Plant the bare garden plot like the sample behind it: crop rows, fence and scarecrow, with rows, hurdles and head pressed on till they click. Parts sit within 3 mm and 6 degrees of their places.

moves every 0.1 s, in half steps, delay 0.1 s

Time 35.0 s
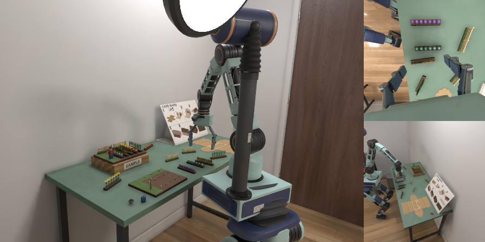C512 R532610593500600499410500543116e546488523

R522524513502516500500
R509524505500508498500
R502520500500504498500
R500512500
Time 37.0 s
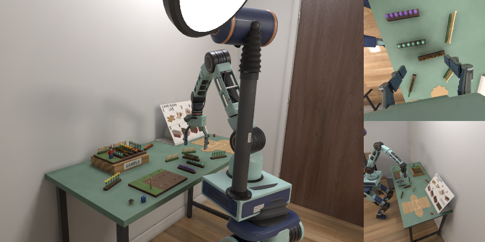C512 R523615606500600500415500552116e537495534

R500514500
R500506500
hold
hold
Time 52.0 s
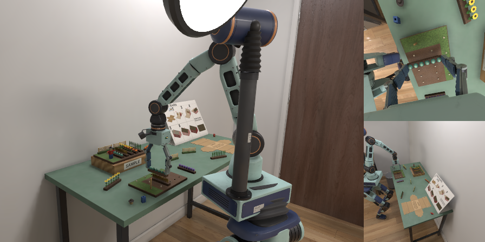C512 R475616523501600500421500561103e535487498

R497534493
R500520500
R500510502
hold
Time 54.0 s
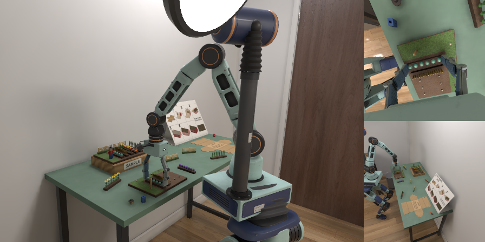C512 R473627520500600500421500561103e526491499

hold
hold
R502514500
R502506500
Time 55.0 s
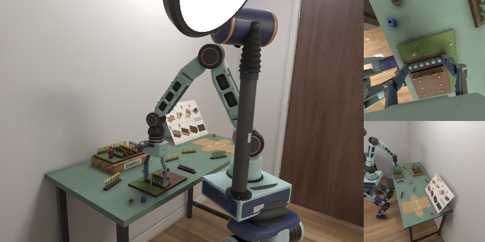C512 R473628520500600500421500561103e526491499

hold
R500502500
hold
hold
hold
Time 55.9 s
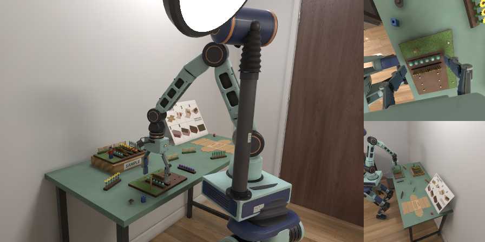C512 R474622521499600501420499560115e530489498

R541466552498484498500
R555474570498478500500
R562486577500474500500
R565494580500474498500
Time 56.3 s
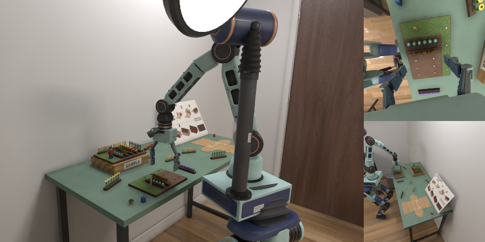C512 R484615534499600500412500548115e539485502

R565496580502476498500
R566498578502476498500
R566498578500474498500
R568500578500474500500
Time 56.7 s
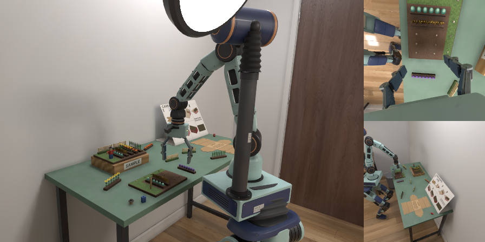C512 R498614551500600500405500530115e545484506

R568500578502476500500
R568500576502476498500
R570500577502474498500
R570500577500474498500e492506527
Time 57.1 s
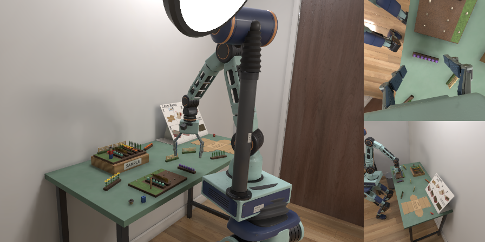C512 R513614569500600500401500511115e546485512

R570498575500476498500
R570500575502476498500
R572500575502476498500
R572500577502476498500
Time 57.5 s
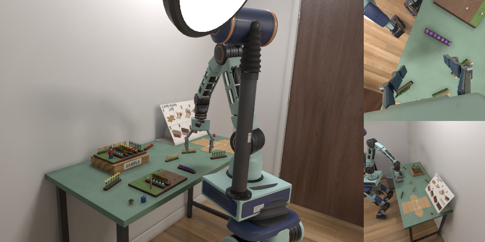C512 R529614586500600500400500492115e546487519

R572500577502478498500
R572500573500478498500
R572500573500476500500
R568502572502478500500
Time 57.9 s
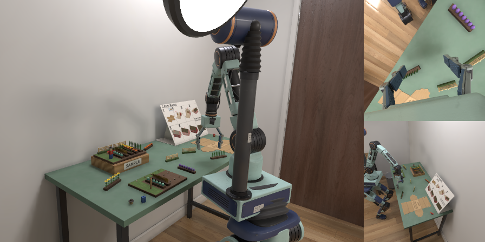C512 R544614602500600499403500474115e547491531

R563502566502480498500
R555504556502480498500
R540506542502482500500
R530510531502486500500
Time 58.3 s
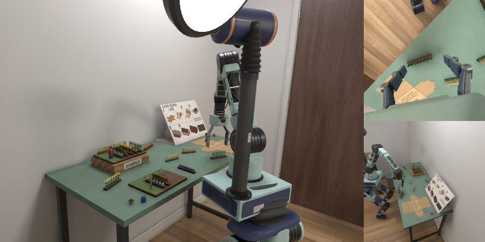C512 R557615616500600500409500459115e550496542

R514516516502490498500
R503520505
R500514500
R500508500
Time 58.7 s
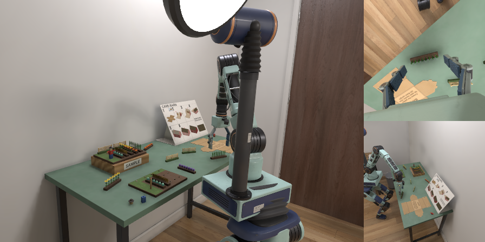C512 R560618619500600500411500454115e551498546

hold
R500502500
hold
hold
R502516500
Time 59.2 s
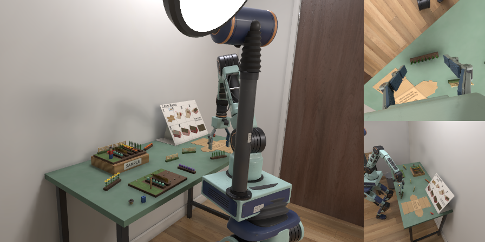C512 R560619619500600501411501454115e551499547

R502530500
R502538500498500500500
R500536500
R500530500
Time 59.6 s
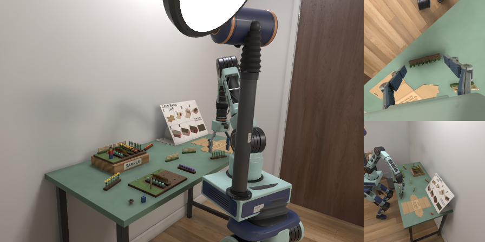C512 R560625619500600500411500454115e551501550

R500520500
R500512500
R500508500
hold
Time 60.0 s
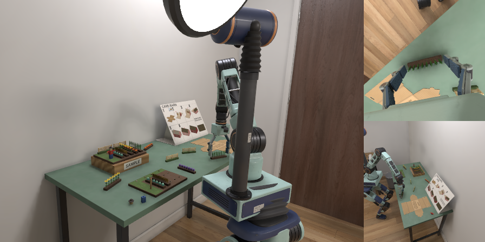C512 R560630619500600500411500454115e551503552

hold
R500500500500500500460
R500500500500500500460
R500500500500500500460
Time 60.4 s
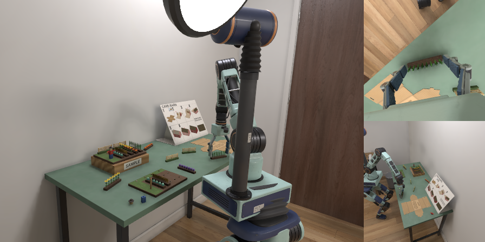C512 R560630619500600500411500454108e551503552

R500500500500500500460
R500500500500500500490
R500500500500500500490
R500500500500500500490
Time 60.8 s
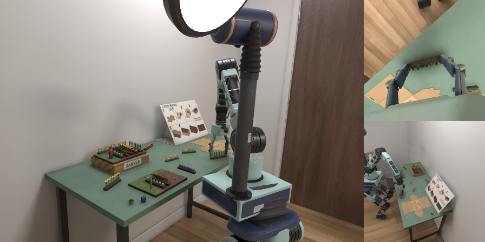C512 R560630619500600500411500454099e551503553

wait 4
R497486495500504502500
R491470491500508502500
R479458475500514500500
R465456459500520500500
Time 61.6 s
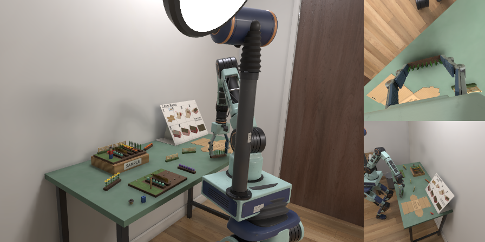C512 R560627618499600500410500457098e551501550

R453454445500524500500
R445458434498526500500
R440470427498528500500
R436482424498528500500
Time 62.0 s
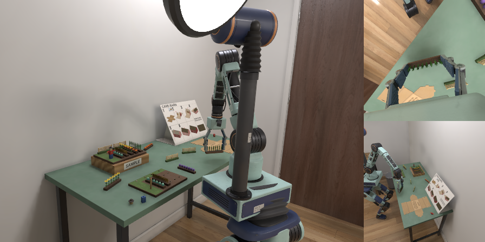C512 R550617607500600501404500473098e548493536

R438490424498526500500
R440496427498524500500
R449502436498522502500
R457504449498520502500
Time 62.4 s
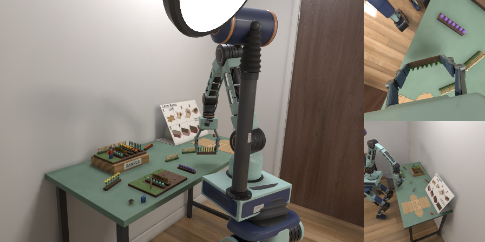C512 R537614590501600501400501493098e547487523

R469502463498514502500
R479502477500508500500
R490502488500504500500
R497500495
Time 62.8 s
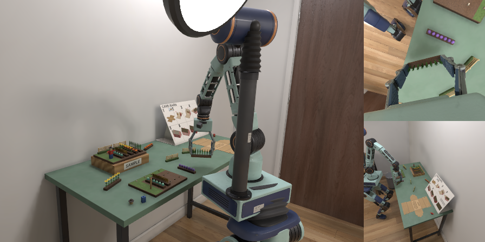C512 R529615581500600500400500505098e547486518

hold
hold
hold
B501498502
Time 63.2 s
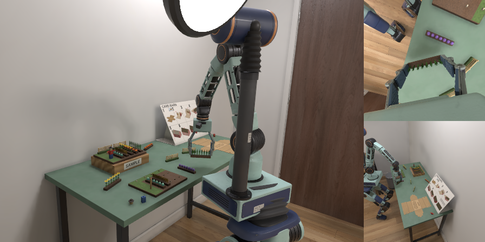C512 R529615580500600500400500505098e548486517

B504494505
B507489509
B510484512
B513480515
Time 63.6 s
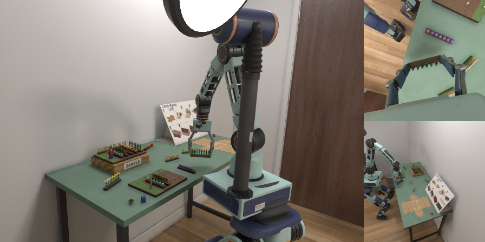C512 R529615583500600500400500503098e548486520

B515477518
B517474522
B519471524
B521468525
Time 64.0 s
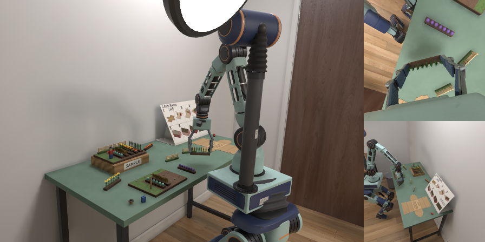C512 R529615592500600500400500497098e552486529

B523466527
B524465528
B524464529
B524464529
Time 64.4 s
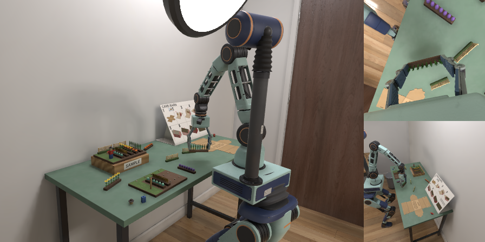C512 R528615605500600500401500489098e556486544

B524464530
B524465529
B523465528
B522467526
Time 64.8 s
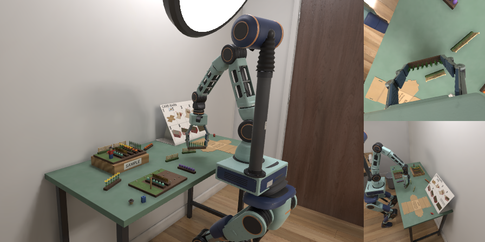C512 R526615618500600500402500480098e560486559

B520470525
B518473523
B516476519
B514479516
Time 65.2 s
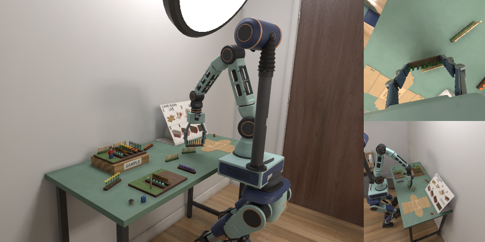C512 R524615628500600500404500473098e561486573

B511483514
B508487511
B505491507
hold
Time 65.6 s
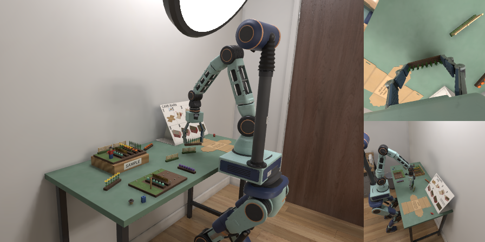C512 R522615634500600500405500469098e562486581

hold
hold
hold
hold
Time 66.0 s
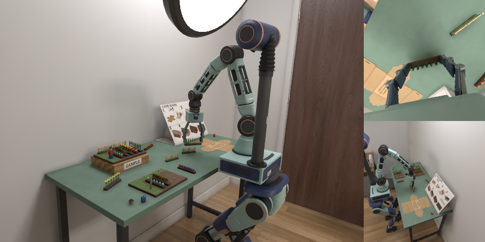C512 R522615634500600500405500469098e562486582

R492500483500506500500
R481502463500512500500
R468504439500518500500
R459506421500524500500
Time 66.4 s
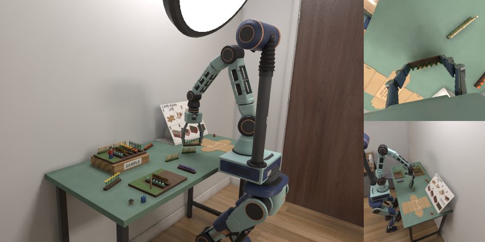C512 R519615628500600500403500475098e562485580

R454504409500528500500
R454502400498530502500
R456498401498530502500
R458494401498530502500
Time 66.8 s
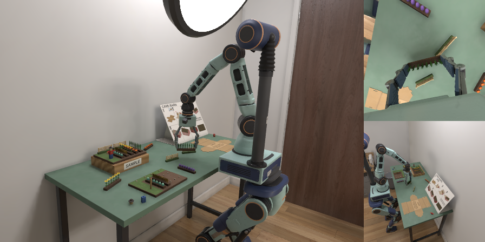C512 R510616608500600501400500496098e563485574

R460490397498530502500
R464490396498532500500
R468492396498532500500
R468494396498530502500
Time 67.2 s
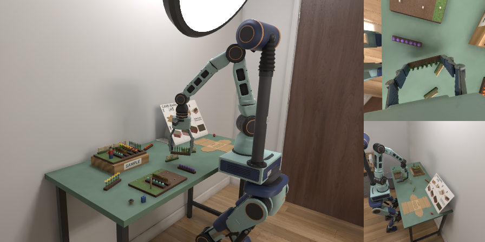C512 R501614585501600501402500520098e564484568

R471500395498530502500
R475506395498530500500
R480512400498528500500
R485520405498528502500
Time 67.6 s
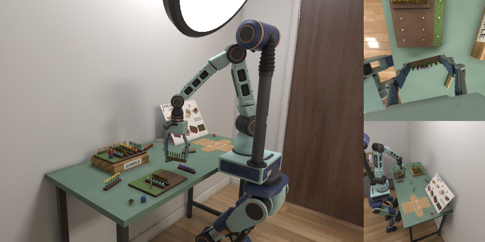C512 R496615562500600501409500542098e562485562

R489524424498526502500
R491526448498522502500e478512467
R496528473498516500500e479512475
R497526490500510500500
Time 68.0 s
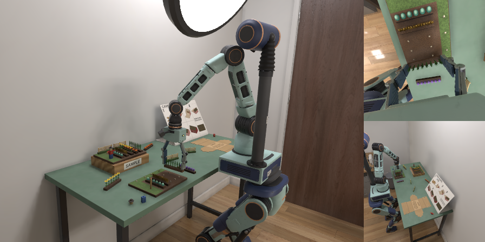C512 R494620547500600500418500558098e557488555

R498520500
R500510500
hold
hold
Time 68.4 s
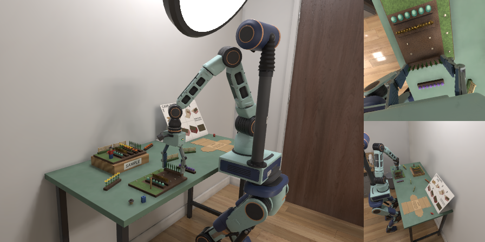C512 R493624546500600500420500560098e553489553

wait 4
R500504500
R500506500
R500510500
R500514500
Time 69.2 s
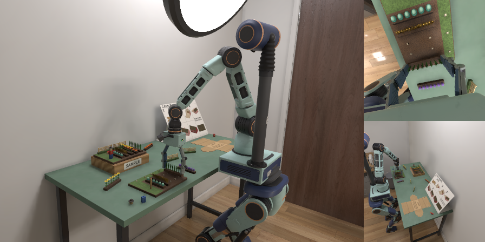C512 R494624547500600500420500560098e553490552

R500514500
R500516500500502502500
R500516500
R500522500500500500500
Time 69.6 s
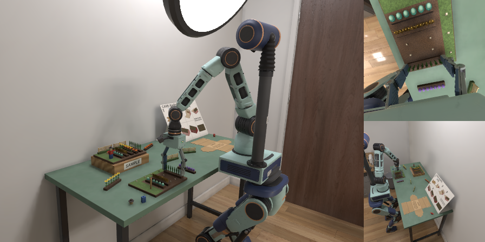C512 R493627546499600500420500560098e551490552

R500526500
R500530500
hold
hold
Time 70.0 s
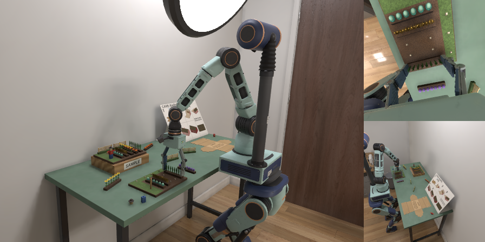C512 R493627546500600499420500561099e551490552

hold
R500516502
R502506502
R502502502
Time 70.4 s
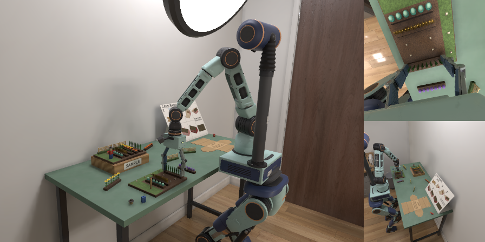C512 R493627546499600499420500561099e551490552

R500498500
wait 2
R500500502
R500502502500500498516
hold
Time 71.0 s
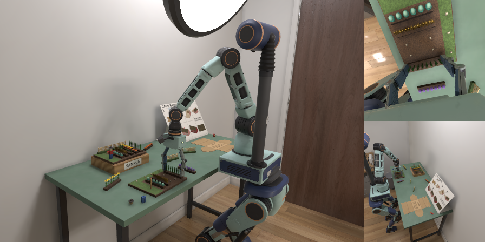C512 R493627546499600499420500561098e551490552

R500502500
hold
hold
hold
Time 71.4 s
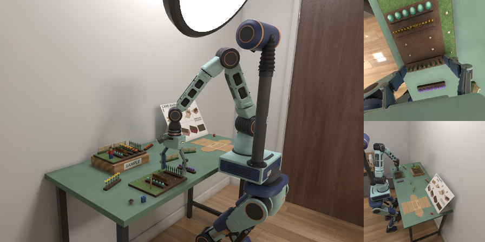C512 R493627547500600500420500561115e551491552

R500478500
R500456500500498500500
R502452502500494500500
R499460510500488500500
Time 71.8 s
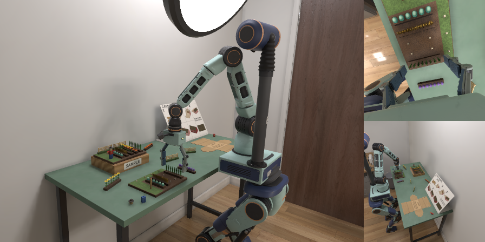C512 R494621547500600499420500559115e554489553

R490466527500478500500
R483470548500468500500
R479474564500464500500
R475478573502464500500
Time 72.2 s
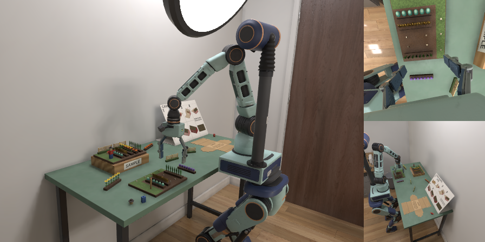C512 R491614554500600499410500543115e558487558

R473480579502464500500
R472482585502464500500
R469486587500464500500
R470490585500462500500
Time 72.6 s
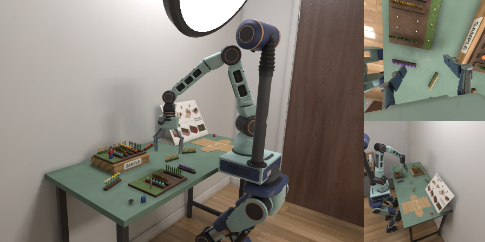C512 R485609572500600499401500516115e556487563

R470492583502462500500
R470492581502464500500
R468496580502464500500
R468498580502464500500
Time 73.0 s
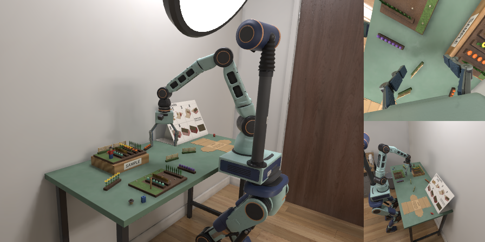C512 R478608590500600499401500488115e550489569

R470500581502464500500
R470502581502464502500
R468502580502462502500
R468504580502464500500
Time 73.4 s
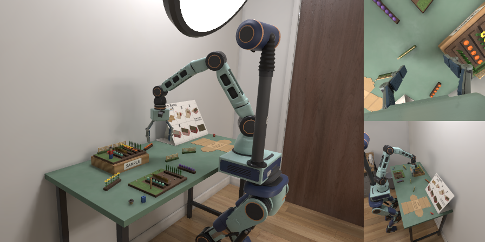C512 R471608608500600499408500461115e542494576

R466506582500464500500
R466508584500464500500
R466510584502464502500
R466512584502464502500
